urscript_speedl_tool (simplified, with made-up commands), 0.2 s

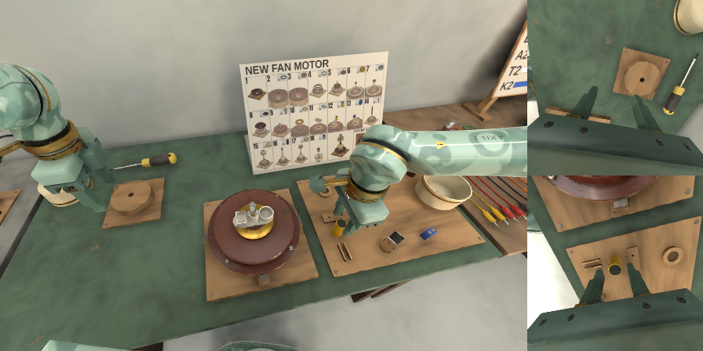R 180 436 232, 0 100 0, -20 0 98, 40. L -324 355 254, 0 100 0, -20 0 98, 60. Base. Head 6 50. Camera 495, 0 77 64, 100 0 0

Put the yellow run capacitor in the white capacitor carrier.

right: speedl(in_tool([0.005, 0.000, 0.051, 0.00, 0.00, 0.00]), a=5)
right: rq_move(162)
left: speedl(in_tool([0.000, 0.000, 0.000, 0.00, 0.00, 0.00]), a=5)
left: rq_move(115)
set_base([0.000, 0.000, 0.00])
set_head([0.00, 0.00])
